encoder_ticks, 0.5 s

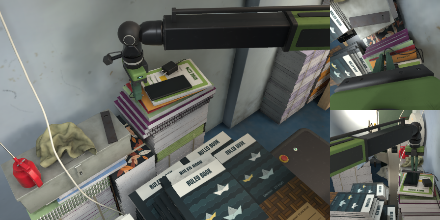R joints -54 334 0 -90 -23, 556 689 872, 0 0 -100, 97 -23 0, 10. Torso joints 628. Camera -118 1062 1629, 54 -40 -74, -61 -79 -2
1437,334,2047,1026,1785,10,628

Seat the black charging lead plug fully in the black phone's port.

1438,329,2047,1026,1784,0,625
